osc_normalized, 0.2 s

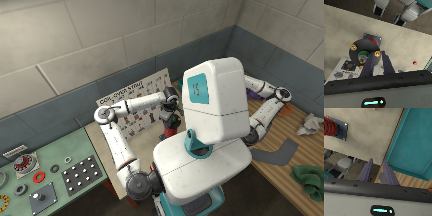R 371 -349 1028, 0 0 -100, 36 -93 0, 36. L 340 -23 1024, 0 0 -100, -55 84 0, 24. Base. Camera -102 238 1856, 54 -27 -80, -42 -91 2

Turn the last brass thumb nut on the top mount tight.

[0.000, 0.000, 0.000, 0.000, 0.000, 0.000, 0.44, -0.003, -0.003, 0.002, 0.000, 0.000, 0.028, 0.48, 0.000, 0.000, 0.000]
